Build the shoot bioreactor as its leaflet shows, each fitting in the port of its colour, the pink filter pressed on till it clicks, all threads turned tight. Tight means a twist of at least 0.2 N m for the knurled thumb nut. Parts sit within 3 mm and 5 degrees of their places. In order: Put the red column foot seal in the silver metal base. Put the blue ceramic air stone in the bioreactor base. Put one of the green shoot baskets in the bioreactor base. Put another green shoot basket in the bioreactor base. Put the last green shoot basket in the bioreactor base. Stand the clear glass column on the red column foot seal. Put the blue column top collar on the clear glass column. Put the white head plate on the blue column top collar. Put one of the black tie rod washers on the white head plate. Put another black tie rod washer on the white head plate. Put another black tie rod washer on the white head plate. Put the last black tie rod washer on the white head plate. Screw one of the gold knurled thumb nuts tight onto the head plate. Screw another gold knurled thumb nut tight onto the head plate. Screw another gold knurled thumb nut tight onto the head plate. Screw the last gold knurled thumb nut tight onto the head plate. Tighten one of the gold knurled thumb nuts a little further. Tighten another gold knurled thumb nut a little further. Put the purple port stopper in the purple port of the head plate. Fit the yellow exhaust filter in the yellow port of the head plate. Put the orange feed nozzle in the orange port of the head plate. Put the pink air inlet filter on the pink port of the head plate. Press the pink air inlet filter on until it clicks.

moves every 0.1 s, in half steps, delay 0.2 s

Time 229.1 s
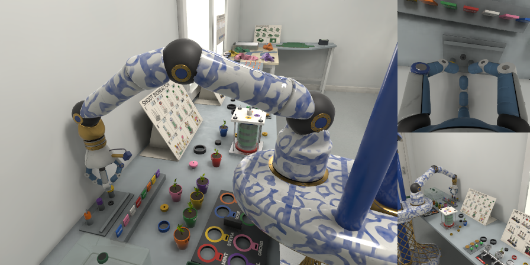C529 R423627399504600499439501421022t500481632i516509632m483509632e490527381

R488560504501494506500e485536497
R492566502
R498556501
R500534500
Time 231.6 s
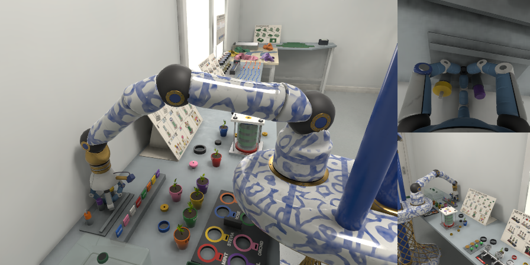C529 R420648400500600500442500418014t500485632i513507632m487507632e485540382

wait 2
R500498500
R500494500
R502486499
R502480499i496497498m504497498
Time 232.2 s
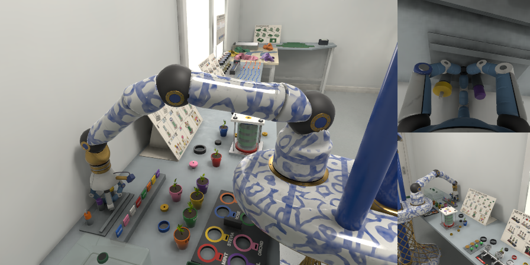C529 R420648400500600500442500418013t500485632i512507632m487507632e485540382

R500472500t500503498i495497497m505497497
R498470501t500504497m506496496
R500480500i494496496
hold
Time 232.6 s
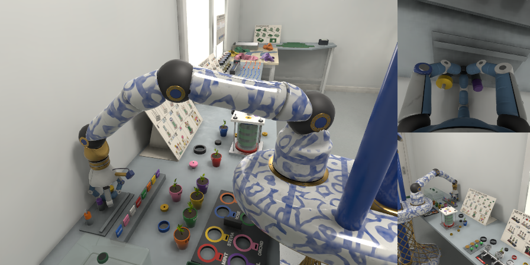C529 R420643400500600500442500418013t500485632i512507632m488507632e486537381

hold
hold
R500470500
R504438503500502500500
R521414514500510500500
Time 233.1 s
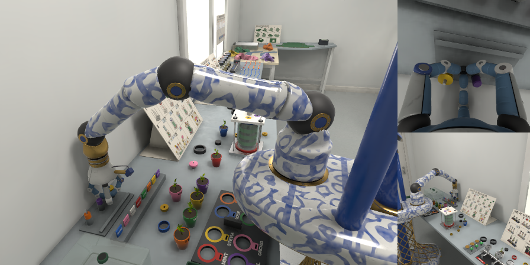C529 R421642400500600500442500418013t500485632i512507632m488507632e487535381

R544410526500520500500e536420494
R571426543499534498500e545416494
R594448556501542497500
R604460562501546497500
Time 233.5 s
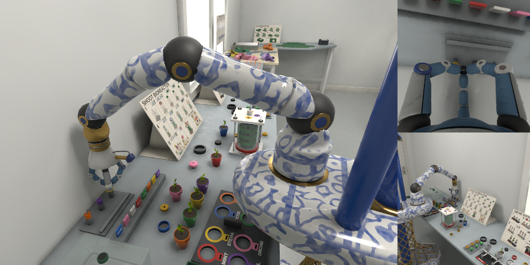C529 R425627402500600500437500423013t500485632i512507632m488507632e492523381

R605462564501548497500
R605462564501548497500
R605464564501548497500
R606464565499548498500
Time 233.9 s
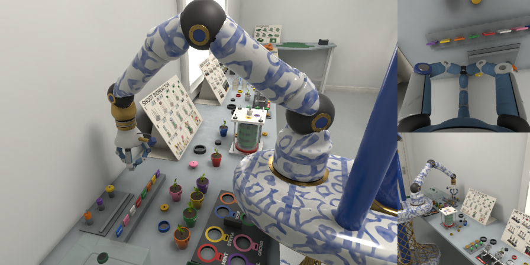C529 R448616416500600500413500450013t500485632i512507632m488507632e505504383

R606462565499550498500e551454511
R606462565501550497500
R605464564501548497500
R606464565501548497500
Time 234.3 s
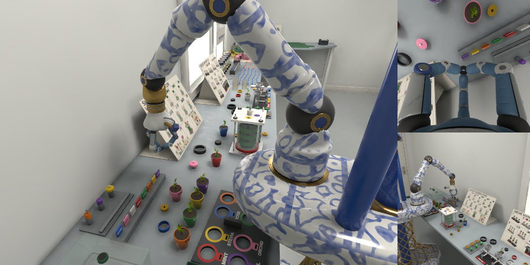C529 R470609429499600500402499482013t500485632i512507632m488507632e517494386

R607462567501548497500
R608462564501548497500
R608462564501548497500e546478514
R606462565501548497500e541482512
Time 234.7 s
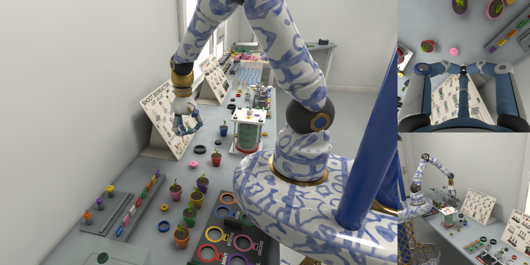C529 R491601441500600500401500516013t500485632i512507632m488507632e528486390

R606462565501548497500e537484514
R607464567501548497500e535488518
R609464566501548497500e528492519
R609466566502550499500e519496519
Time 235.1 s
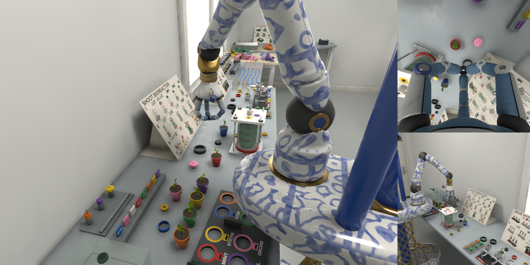C529 R513593454500600500412500548013t500485632i512507632m488507632e537483393

R609470566502550499500
R609478566501550497500
R611488567501550497500
R611494567501550497500
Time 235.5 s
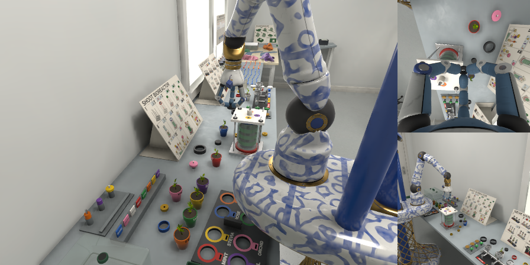C529 R532588465499600500431499572013t500485632i512507632m488507632e540482397

R610500565501548497500
R605508564501546497500
R595518558502542499500e488536582
R564534538502530499500t500505497m505495496
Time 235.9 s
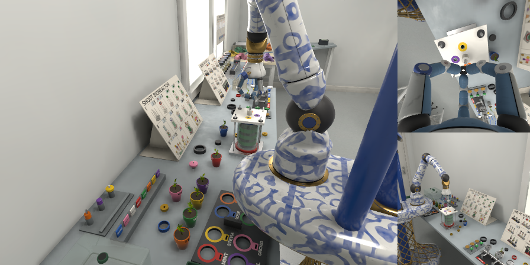C529 R558586480500600499464501593013t500485632i512507632m488507632e537488413

R530544518502514499500
R509532504502504499500
hold
hold
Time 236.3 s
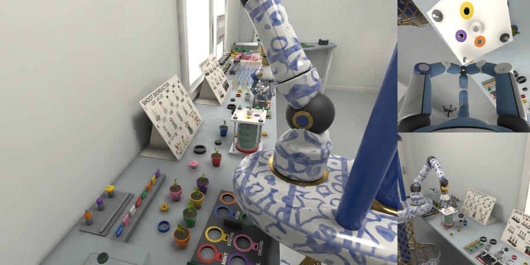C529 R569593487500600500482501598013t500485632i512507632m487507632e535493424

hold
hold
R497510504
R496522505500498500500
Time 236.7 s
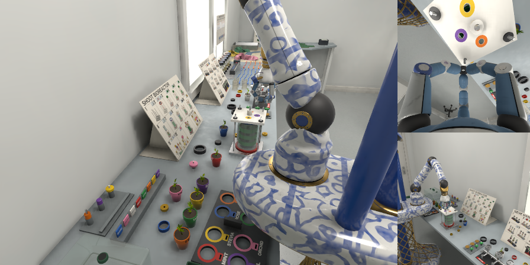C529 R570594487500600500482500598013t500485632i512507632m487507632e535493424

R496524505
R499518503
R500510500501500502500
R500506500
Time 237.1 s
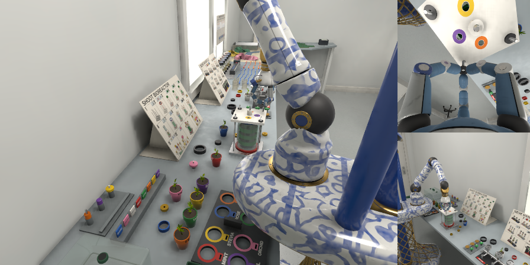C529 R569598488501600500481500598013t500485632i512507632m487507632e535495426

hold
Ri495495496
hold
hold
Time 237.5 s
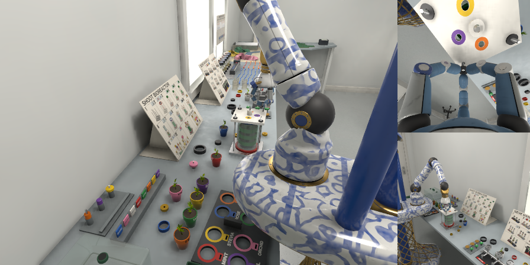C529 R569599488500600500481500598013t500485632i512507632m487507632e535495426

R500502500
R500504500499500498500
R502506499
R500506500
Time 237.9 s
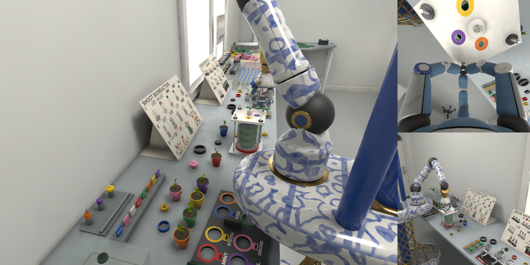C529 R569599488500600500481500598013t500485632i513506632m487506632e535495426

R500506500
R500506500
R500506500
R500498500
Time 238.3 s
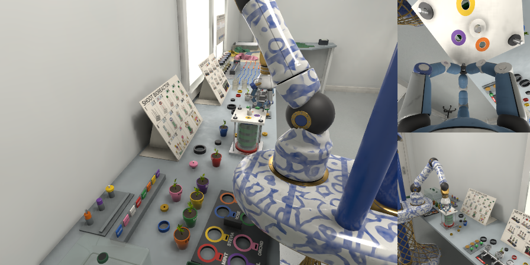C529 R569600488501600500481500598013t500485632i513506632m487506632e534496427

R500494500
hold
hold
hold
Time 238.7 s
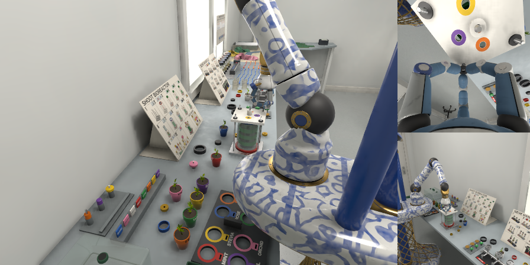C529 R569600488501600500481500598013t500485632i513506632m487506632e535496427

hold
R500498500
R500496500501502502500
hold
R502498499
hold
Rt500506496i495497497m506497497
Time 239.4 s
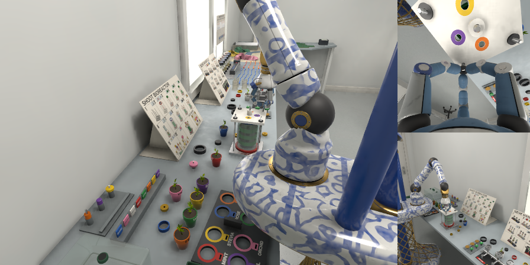C529 R569600488500600500482500598013t500485632i513506632m487506632e535495427

hold
hold
R500502500
R500504500498498501500
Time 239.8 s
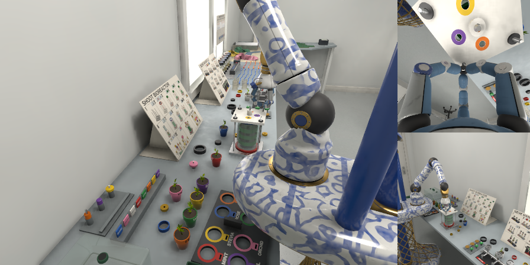C529 R569600488500600500482500598013t500486632i513506632m487506633e535495427

R500504500
R501504502
R501504502
R500506500
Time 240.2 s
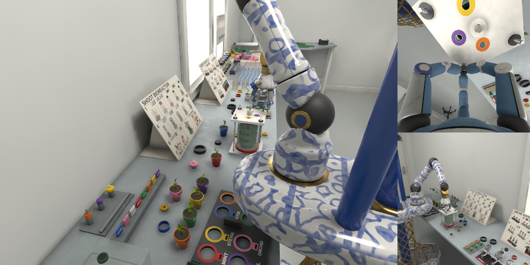C529 R569600488499600500481500598013t500486632i513506632m487507633e535495428

R500504500
hold
R500500500
hold
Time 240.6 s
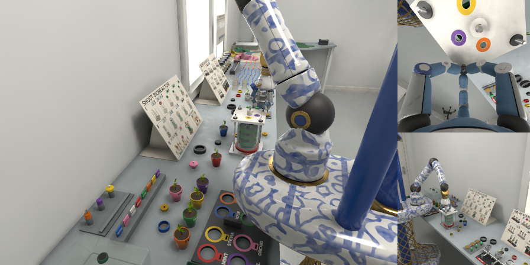C529 R569601488499600500481500598013t500486632i513506632m487507633e535496428

hold
R500508500501500497500
R497514499
R497516499
R500512500t500505497i494497496m506496495
R500508500
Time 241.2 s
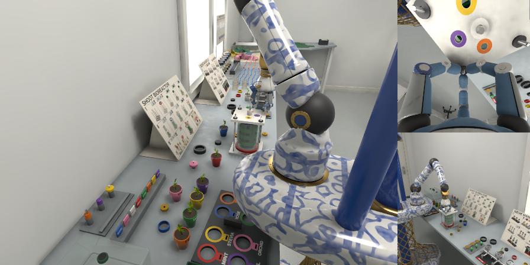C529 R569603488501600500481500598013t500486632i513506632m487506633e534496428

Rt500503498i495498497m505497496
Rt500501499i498499499m502499499
Rt500499500i501500500m499500500
Rt500498500i501501500m499501500
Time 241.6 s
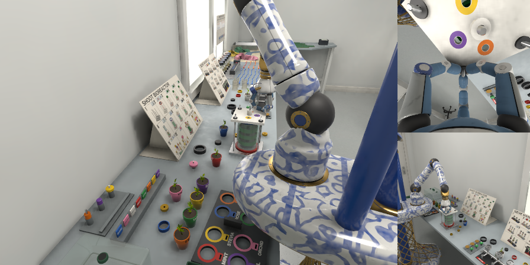C529 R569604488501600500481500598013t500486632i513506632m487506633e534497429

Rt500498500i502501500m498501500
R500500500t500496500i504503500m496503500
hold
Rm498502500
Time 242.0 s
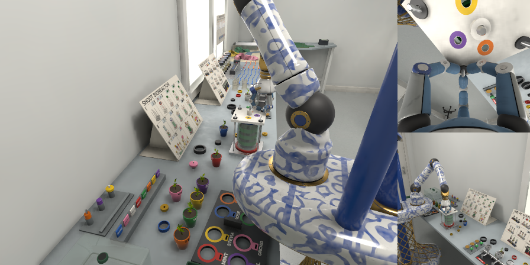C529 R569605488501600500481500598017t500483632i515507632m485508633e534497429

hold
Rt500500501
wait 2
R500478500
R500456500
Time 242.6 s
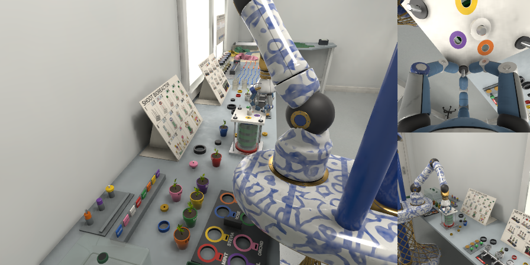C529 R569605488501600500481500598022t500481633i517509632m483509633e534497429

R499436498
R502428499
R500436500e504482470
R500452500
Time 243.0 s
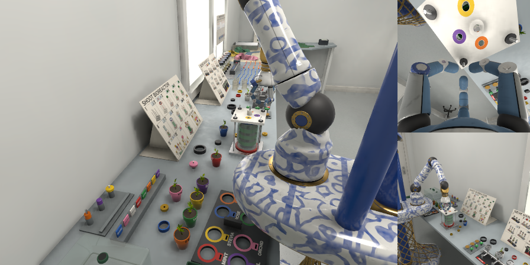C529 R569595488500600500481500598022t500481633i517509632m483509633e535494425

R500474500
hold
R500500500
hold
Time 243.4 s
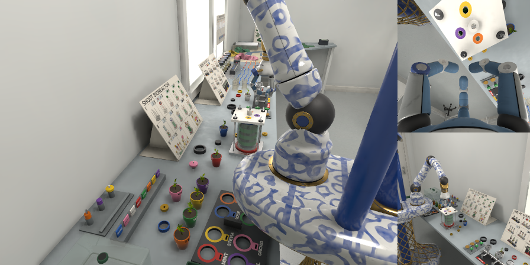C529 R569586488500600500481500598022t500481633i517509632m483509633e537491421

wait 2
Rt500497502i502502502m498502502
Rt500484511i513508511m486508511
Rt500465516i533519517m467519517
Rt500449512i546527512m454527512
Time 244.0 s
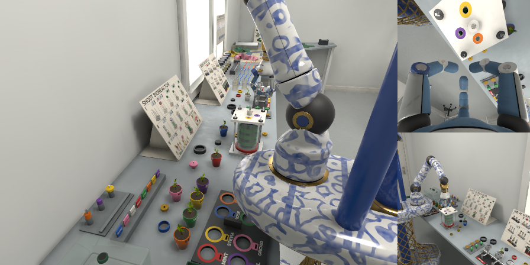C529 R569587488500600500481500598031t500476637i520512636m480512636e537491421

Rt500458504i541524503m459524503
Rt500471497
Rt500487497
hold
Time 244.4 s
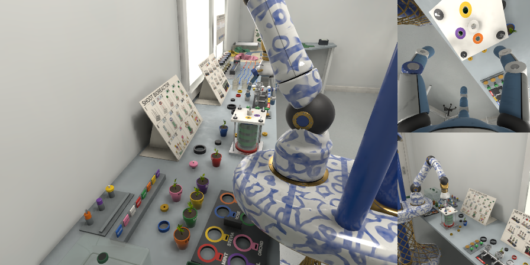C529 R569587488500600500481500598139t500424648i568539648m432539648e537491421

hold
R502500504500494500500t500510500i496497500m504497500
R505500509500488500500t500513500i491495500m509494500
R508500514500484500500t500512500i490494500m509495500
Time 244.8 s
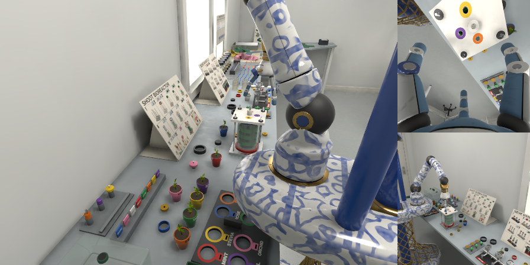C529 R569587488500600500481500598142t500418647i571541647m429541647e537491421

R507498517500480500500t500508499i491495499m509495499
R510500518500474500500t500506499i491495499m509495499
R511500521502470499500t500504500i491495500m509495500
R513500525502468499500t500505500i490494500m510494500
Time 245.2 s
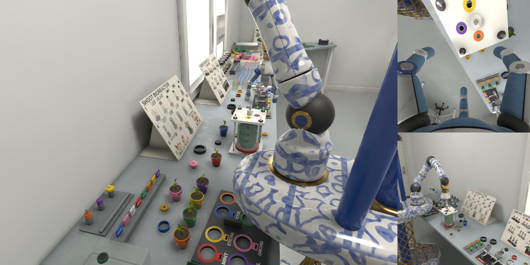C529 R571587491500600500466500594115t500435646i557533647m443533647e539492424

R512500526500466500500t500506500i489494500m510494500
R512500526500464500500t500507500i490494500m510494500
R514500526500464500500t500508500i490494500m510494500
R514500526500466500500t500508500i490494500m510494500
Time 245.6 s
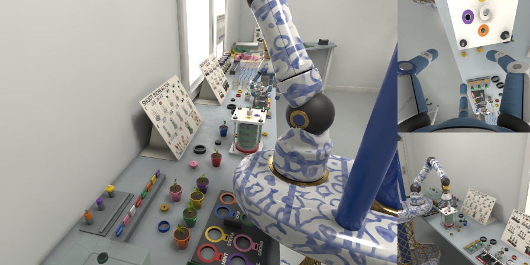C529 R573587496501600500444500583093t500442646i545526647m454526647e542493428

R513502525500466500500t500508500i490494500m510494500
R513502525501466502500t500508500i489494500m511494500
R513502525501466502500t500510500i489494500m511494500
R512502526502464499500t500512500i495498500m505497500
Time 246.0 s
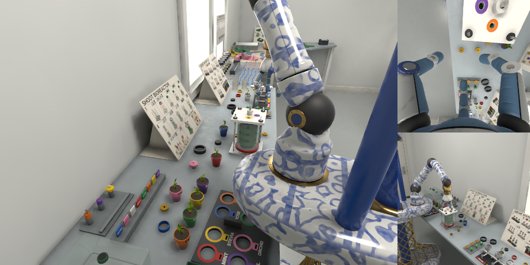C529 R576587501501600500427501568071t500450646i535520647m465520647e544495432

R512502526502464499500t500512500i495497500m505497500e509512520
R512504526500466500500t500512500
R514508526500466500500t500502499i494496498m506496498
R514512526500466500500t500511497i483490493m518490493
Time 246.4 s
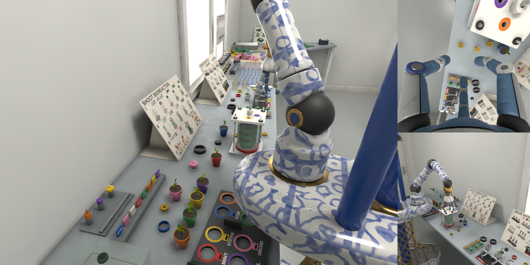C529 R579588507500600500411500545047t500466646i526515647m473515647e548498437

R512520523503466501500t500503500i501500500m501500500
R510534519503472501500t500509498i493496497m508496497
R509546516500478500500t500498501i509505503m491505503
R504552512500488500500t500498501
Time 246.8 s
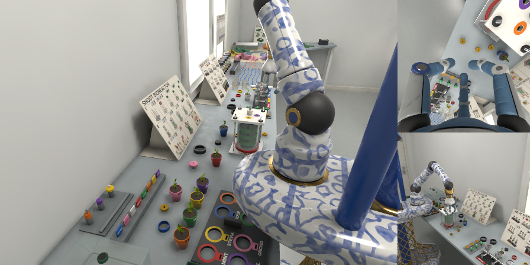C529 R581592512500600500403500523031t500473645i519511644m481511645e551501442

R501554506i507504503
R502554499502498499500t500499501
R499554498
R500554500500500500500e494522519
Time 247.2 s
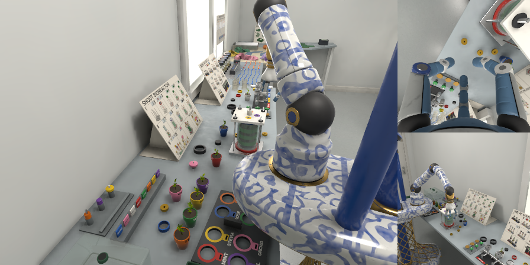C529 R582603513500600500401500517041t500471646i525514647m475514646e552505447

R500554500e495526521
R500554500e497524520
R500554500e501524518
R500554500e501524518
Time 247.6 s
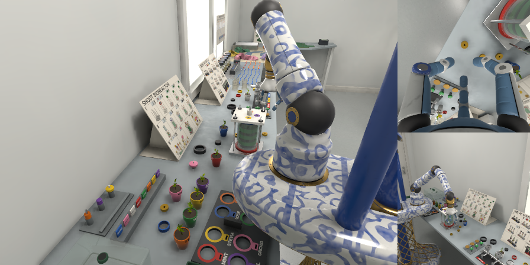C529 R582615513500600500401500517042t500471646i525514647m475514646e551510451

R500552500e502524517
R500548500e502524517
R500544500e501522515
R500536500e502518512
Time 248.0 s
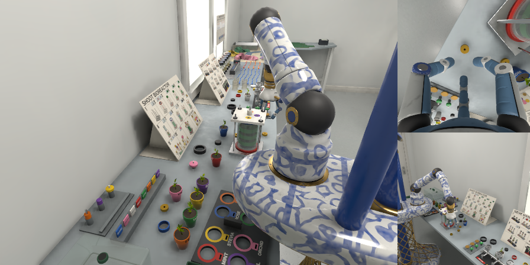C529 R582624513500600500401501517042t500471646i525514647m475514646e551514454

R500530500e503516510
R500524500e502514508
R500518500e501510506
Re499504503
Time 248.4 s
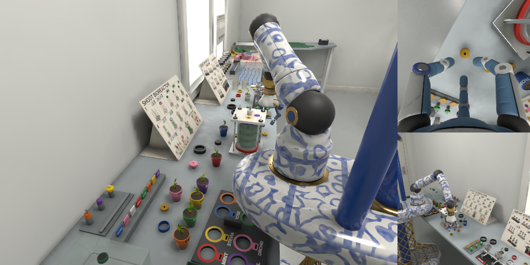C529 R582632513501600500401501517042t500471646i525514647m475514646e552519457

R500502500
hold
hold
R499520494501500502500
R498542488
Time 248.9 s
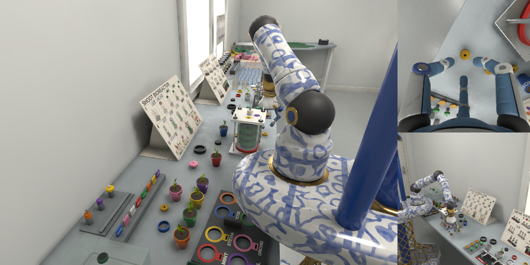C529 R582634513501600500401501517042t500471646i525514647m475514646e552520458

R499552489
R499546494
R499538498
R499528498
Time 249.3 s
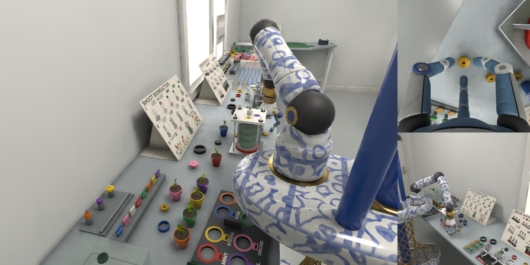C529 R582643512500600500401500517042t500471646i525514647m475514646e553524460

R500514500
R500506500
Rt500504500i496498500m504498500
hold
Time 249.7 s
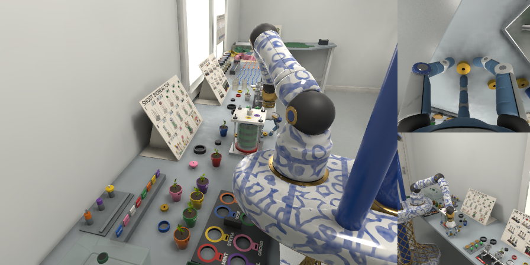C529 R582646512500600500401500517042t500471646i525514646m475514646e554526461

Rt500504500m504498500
Rt500504500i496498500m504498500
Rt500504500i496498500m504498500
Rt500504500i496498500m504498500
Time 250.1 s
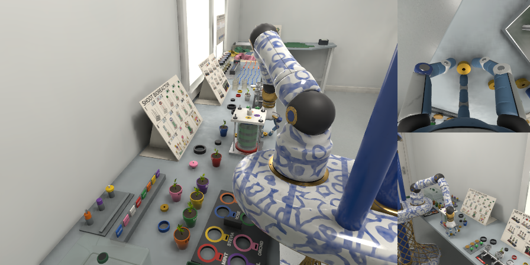C529 R582646512500600500401500517034t500475646i522513646m479512646e553526461

Rt500504500i496498500m504498500
Rt500504500i496498500m504498500
Rt500504500i496498500m504498500
Rt500499500i501500500m504497500
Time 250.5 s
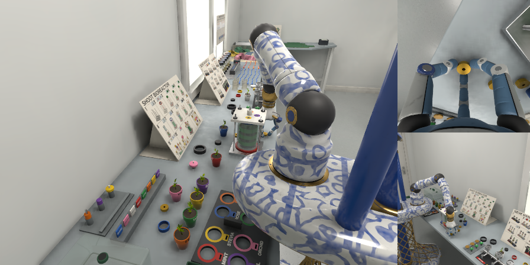C529 R582646512500600500401500517026t500478646i518511646m483510646e553526461

Rt500502499i496498498m504498498
Rt500508497i490494495m509494495
Rt500513495i484491492m514492492
R499504498t500513495m514492492
Rm515492492
hold
